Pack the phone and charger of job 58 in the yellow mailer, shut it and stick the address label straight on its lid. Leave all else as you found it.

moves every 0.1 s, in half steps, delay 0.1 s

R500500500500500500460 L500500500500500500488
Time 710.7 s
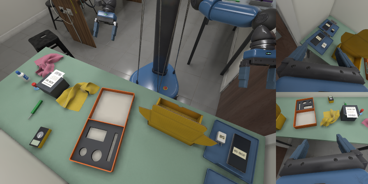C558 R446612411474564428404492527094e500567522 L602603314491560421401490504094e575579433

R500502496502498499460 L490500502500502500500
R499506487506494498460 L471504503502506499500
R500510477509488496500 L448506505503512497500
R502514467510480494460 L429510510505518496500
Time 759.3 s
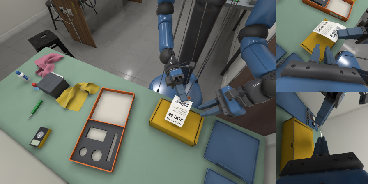C558 R542622312521517404489403480000e534596447 L556624301436577499499500600020e619592376

R509542496505500496500 L450510476
R512554493507500495500 L437512469
R512556493507498497500 L431516466
R507548495507498497500 L429526472500500500500
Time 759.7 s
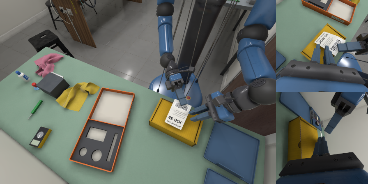C558 R544632311522521405486404476000e534596443 L543626295436577499499500600002e613589368

R502538499505500496500 L433536483
R501534502505500496500 L445546496
R501530502504500499500 L457552506
R500518500502500499500 L475546507
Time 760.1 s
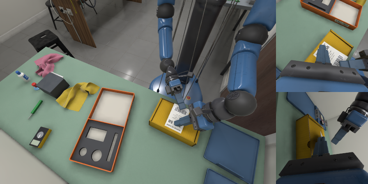C558 R544640311523524406484405472000e534596440 L530636293436577500499500600000e607585362

L491536504
L498530501
L500526500
L500516500
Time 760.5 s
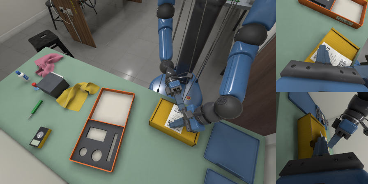C558 R544641311523524406484405472000e534596440 L529643293435576500499500600000e606584362

hold
hold
R501502502502500499510
R501502502502500499509
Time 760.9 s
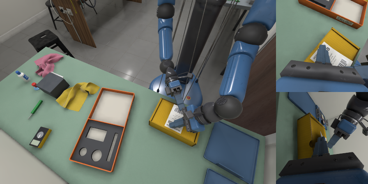C558 R544641311523524406484405472000e534595439 L529643293435576499499500600000e606584362

L502512499499500498500
hold
R501500502
R503496518
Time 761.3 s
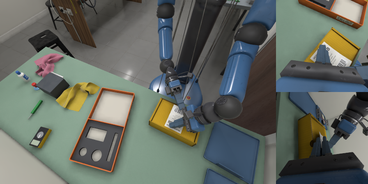C558 R544641312523525406484406472008e534596440 L529643293435576499499500600000e606584362

R504494537
R499490548
R492484550 L500510500
R472478556 L503502501
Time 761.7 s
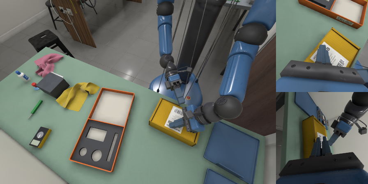C558 R544638322523525406484406471008e534597452 L529643293435576499499500600000e606584362

R455474556 L505492507
R455474545 L513492523
R470480533 L521496537
R486488518 L519510531
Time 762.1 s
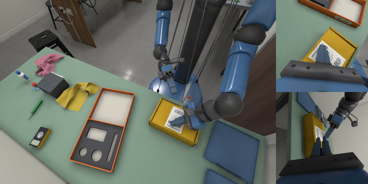C558 R535633332523525406484406471008e536596462 L531642297436577499499500600000e608587367

R496496506 L509516513
L503514501
hold
hold
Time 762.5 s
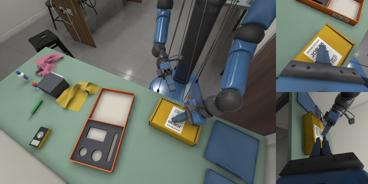C558 R535633333523525406484406472008e536596463 L532643299435576499499501600000e609588368

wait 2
L500510500
R499500498 L501500502
L505492507
L513492523
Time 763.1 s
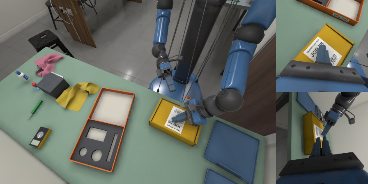C558 R535633332523525406484406471008e536596463 L533642300436577499499500600000e610589370

L521498537
L516508530
L508516514
hold
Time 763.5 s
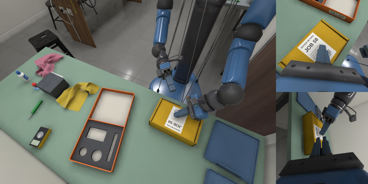C558 R535633333523525406484406472008e536596463 L536643305436576499499501600000e613591375

L502510499
hold
hold
hold
hold
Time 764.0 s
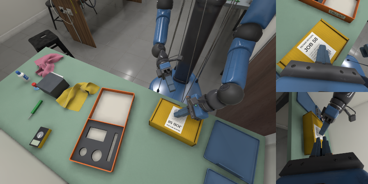C558 R535633333523525406484406472008e536596463 L536643305435576499499501600000e613591375

L501500502
L505492507
L512492521
L521498537
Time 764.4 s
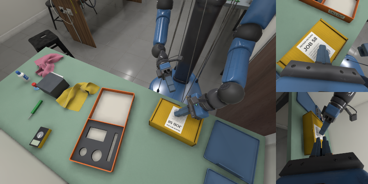C558 R535633332523525406484406471008e536596463 L537642307436577499499500600000e614592377

L519508531
L508516514
L501514502
hold
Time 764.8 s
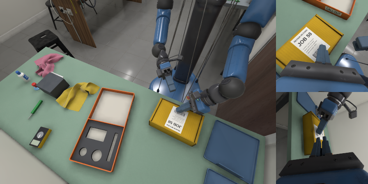C558 R535633333523524406484405472008e536596463 L539643312435576499499501600000e617594381

hold
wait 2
L500508500
L500494500
L500480500
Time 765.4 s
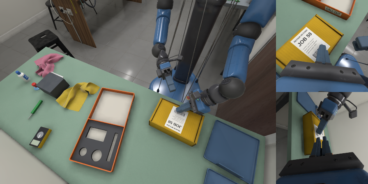C558 R535633333523525406484406472008e536596463 L539643312435576499499501600000e617594381

L497478499
hold
L501498502
hold
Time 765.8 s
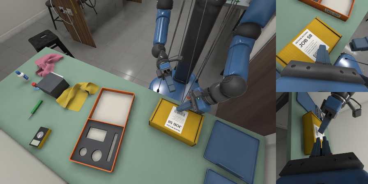C558 R535633332523525406484406471008e536596463 L539640312436577499499500600000e617594381

hold
hold
R500500500500500500540 L516482492500500500540
R500500500500500500540 L534462483500500500540
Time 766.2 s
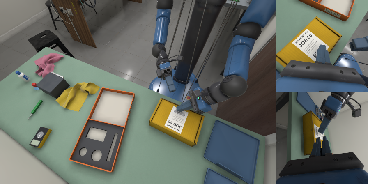C558 R535633332523525406484406471008e536596463 L539640312436577499499500600000e617594381

R500500500500500500540 L549446477500500500540
R500498500500500500540 L556440472500500500540
L548448475500500500540
L536462482500500500533
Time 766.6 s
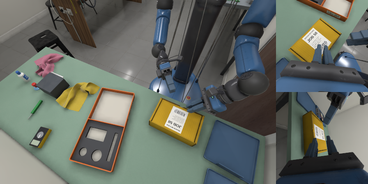C558 R535633332523525406484406471045e536596463 L550628306436577499499500600025e619593379

L518480491
L503492497
hold
L500500500
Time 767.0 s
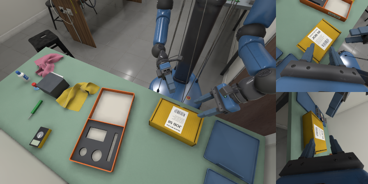C558 R535633332523525406484406471049e536596463 L554625304436577499499500600050e620593379

hold
hold
hold
hold
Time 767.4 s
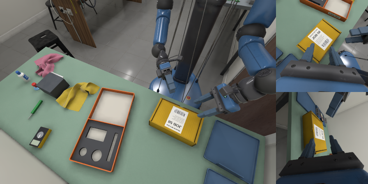C558 R535633332523525406484406471049e536596463 L554625304436577499499500600050e620593379

hold
hold
hold
hold
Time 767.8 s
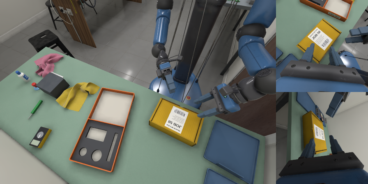C558 R535633332523525406484406471049e536596463 L554625304436577499499500600050e620593379

done
